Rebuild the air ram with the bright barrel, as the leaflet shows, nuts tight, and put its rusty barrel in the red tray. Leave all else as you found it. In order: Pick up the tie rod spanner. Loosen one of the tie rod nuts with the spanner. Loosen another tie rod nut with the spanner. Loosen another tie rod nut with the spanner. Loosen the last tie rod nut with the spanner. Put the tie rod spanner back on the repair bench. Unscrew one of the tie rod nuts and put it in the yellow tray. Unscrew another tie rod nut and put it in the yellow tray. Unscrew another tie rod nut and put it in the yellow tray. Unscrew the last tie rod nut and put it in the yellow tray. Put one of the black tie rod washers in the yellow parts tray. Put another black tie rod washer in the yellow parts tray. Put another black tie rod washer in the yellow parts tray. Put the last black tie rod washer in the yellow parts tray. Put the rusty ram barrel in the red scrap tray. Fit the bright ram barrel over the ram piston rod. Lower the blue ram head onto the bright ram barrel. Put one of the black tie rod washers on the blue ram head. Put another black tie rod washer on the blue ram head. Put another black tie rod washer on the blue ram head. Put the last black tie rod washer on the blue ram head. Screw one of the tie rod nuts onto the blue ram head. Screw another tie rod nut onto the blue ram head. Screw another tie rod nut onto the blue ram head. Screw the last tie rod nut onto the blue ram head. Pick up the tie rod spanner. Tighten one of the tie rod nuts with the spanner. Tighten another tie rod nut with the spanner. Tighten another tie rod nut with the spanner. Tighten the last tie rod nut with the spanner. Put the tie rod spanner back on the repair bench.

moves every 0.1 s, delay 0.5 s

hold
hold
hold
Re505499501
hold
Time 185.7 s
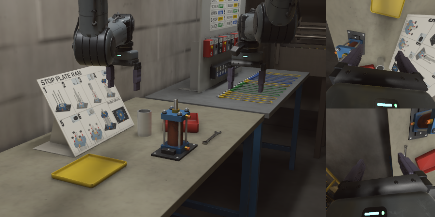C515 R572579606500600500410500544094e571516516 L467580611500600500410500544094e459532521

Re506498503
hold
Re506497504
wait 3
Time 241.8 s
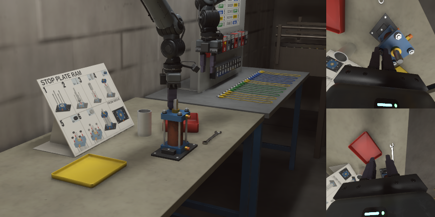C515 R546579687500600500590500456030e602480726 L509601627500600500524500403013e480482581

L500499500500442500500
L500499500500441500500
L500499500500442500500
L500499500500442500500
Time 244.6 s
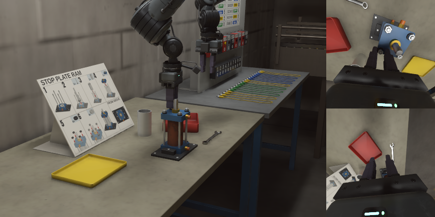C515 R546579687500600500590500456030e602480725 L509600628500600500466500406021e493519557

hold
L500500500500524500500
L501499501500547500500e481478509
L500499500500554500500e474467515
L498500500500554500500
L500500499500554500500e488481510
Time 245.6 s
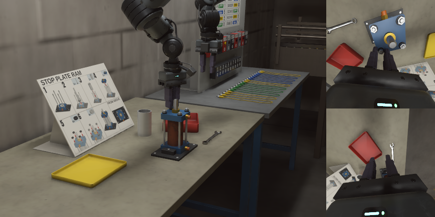C515 R546578687500600500590500456030e602480725 L509600628500600500415500448021e487511561

L500499500500554500500
L499500500500554500500e496487509
L501500500500555500500
L501500500499555500500
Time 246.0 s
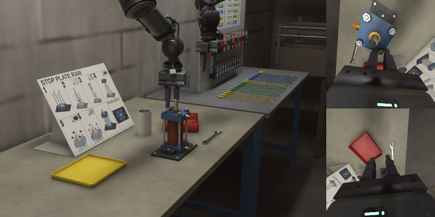C515 R546579687500600500590500456030e602480725 L509600627500600500404500528021e482503565

L499499501500554500500
L499500500500554500500
L500500499500554500500e500479516
L501500500500555500500
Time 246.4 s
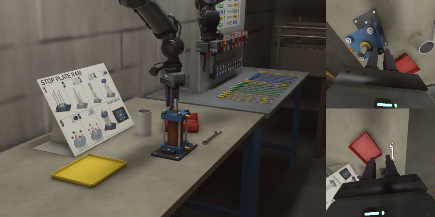C515 R546579687500600500590500456030e602480725 L509600628500600500457499590021e480496570

L499499500500555500500e501490508
L500499500500554500500e500497502
L500500499500554500500e500499501
L500500500500555500500e500500500
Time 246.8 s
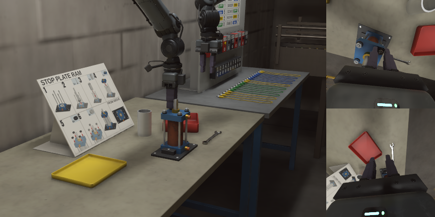C515 R546579687500600500590500456030e602480725 L509600627500600500538500592021e479489575

L500500500500555500500e500502499
L500500500500554500500e500502499
L500500500500554500500e501500502
L500500500500555500500e500500500
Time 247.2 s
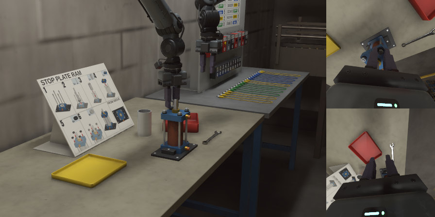C515 R546579687500600500590500456030e602480725 L509600627500600500594500533021e479483579

L500500500500555500500e500501500
L500500500500554500500e501499502
L500500500500554500500e502494506
L500500500500555500500
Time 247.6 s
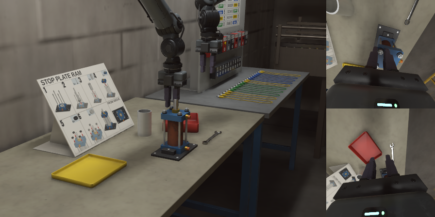C515 R546579687500600500590500456030e602480725 L509600627500600500588500452021e479483579

L500500500500551500488
L500500500500531500500
L500500500500510500500
hold
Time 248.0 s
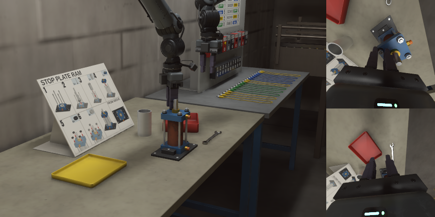C515 R546578687500600500590500456030e602480725 L509600628500600500523500403021e479482579

hold
L500499500500500500500
L500499500500496500496
L500499500500475500500
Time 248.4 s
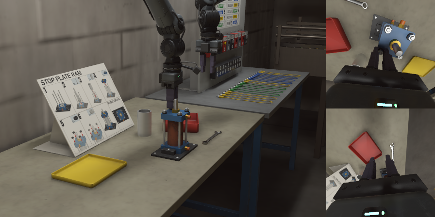C515 R546579687500600500590500456030e602480725 L509600627500600500465500406013e481477584

L500499500500453500500
L500499500500443500500
L500499500500442500500
L500499500500442500500
L500499500500442500500
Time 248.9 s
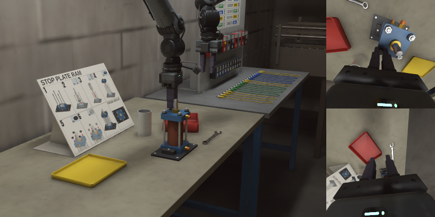C515 R546579687500600500590500456030e602480725 L509600627500600500472500404013e481477584

L500499500501442500500
L500499500501441500500
L500499500500441499500
L500499500500442499500
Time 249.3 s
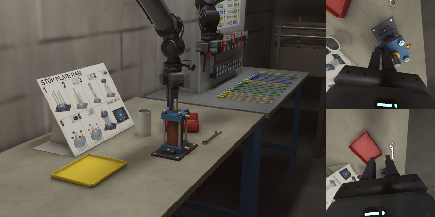C515 R546578687500600500590500456030e602480725 L509600628500600500554500416013e479485578

L500499500500442500500
L500499500500442500500
L500499500500442500500
L500499500500441500500
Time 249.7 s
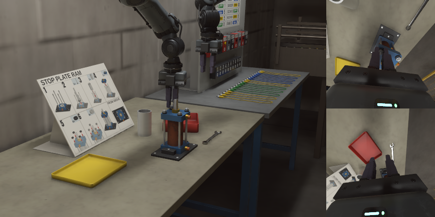C515 R546578687500600500590500456030e602480725 L509600628499600500600501490013e480494571

L500499500500441500500
L500499500501442500500
L500499500501442500500
L500499500500442500500
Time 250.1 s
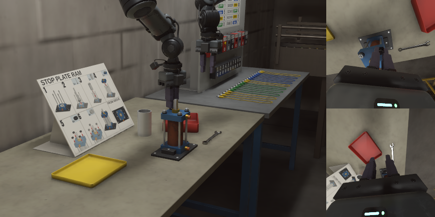C515 R546579687500600500590500456030e602480725 L509600628500600500570500571013e482503565

L500499500500442500500e505507498
L500499500500441500500e499499501
L500500500500441499500e497496502
L500500500500442499500e498498501
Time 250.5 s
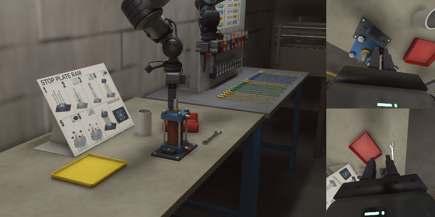C515 R546579687500600500590500456030e602480725 L509600627500600500487500599013e486510561

L500499500500441500500e500501500
L500499500500441500500e500500500
L500499501500441500500e499499500
L500499501500442500500e501501500
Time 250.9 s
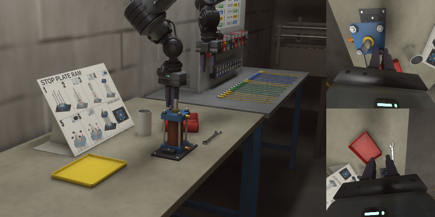C515 R546578687500600500590500456030e602480725 L509600627500600500415500552013e489514559

L500499501500442500500
L500499500500445500510
L500499500501466500508
hold
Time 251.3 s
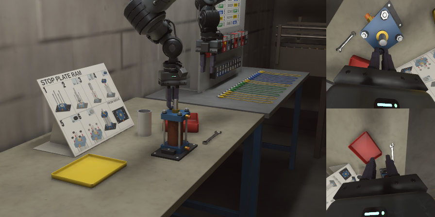C515 R546578687500600500590500456030e602480725 L509600627500600500406500465013e489513559

L500500500500499500500
hold
L500500500
hold
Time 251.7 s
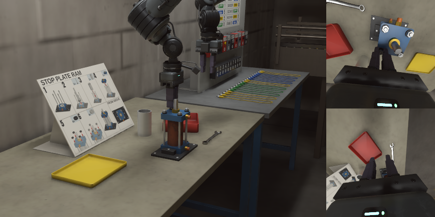C515 R546579687500600500590500456030e602480725 L509600627500600500462500408013e491517558

hold
L500500500500525500500e492491504
L500500500500550500500e482478510
L499499500500558500500
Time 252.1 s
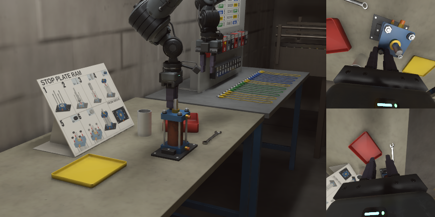C515 R546579687500600500590500456030e602480725 L509600628500600500465500406021e492517558

L500500500500558500500e486480511
L501500500500558500500
L500499500500558500500
L500500500499558500500
L500500500499558500500
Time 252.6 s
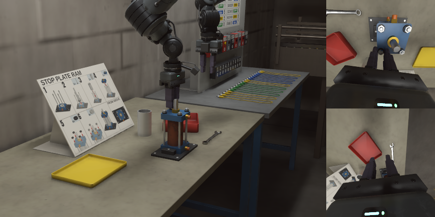C515 R546579687500600500590500456030e602480725 L509600628500600500433500426021e488513560

L500500500500558500500e492480512
L500500500500559500500
L499500500500559500500e496485509
L500499500500558500500
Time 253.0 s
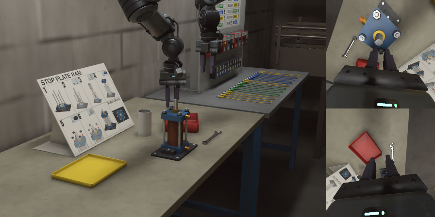C515 R546579687500600500590500456030e602480725 L509600628500600500400500506021e483505564

L500500500500558500500
L500500500500558500500
L500499500499558500500e499478516
L500500500499558500500
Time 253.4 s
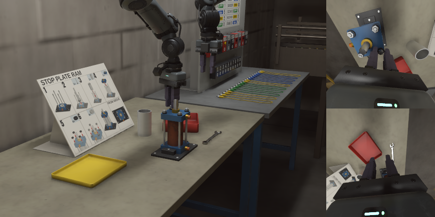C515 R546579687500600500590500456030e602480726 L509600628499600500442500582021e480497569

L500500501500558500500
L500500500500558499500e502485511
L500499499500559499500e501492506
L500499500500559500500e500498501
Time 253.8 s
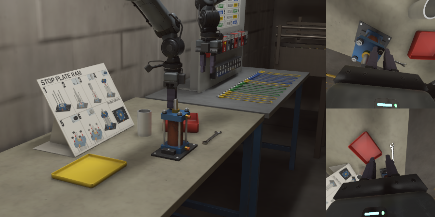C515 R546579687500600500590500456030e602480725 L509600628500600500528500596021e479490574

L500500499500558500500e500501500
L500500500500558500500e500502499
L500500500500558500500e499503497
L500500500500558500500e500503499
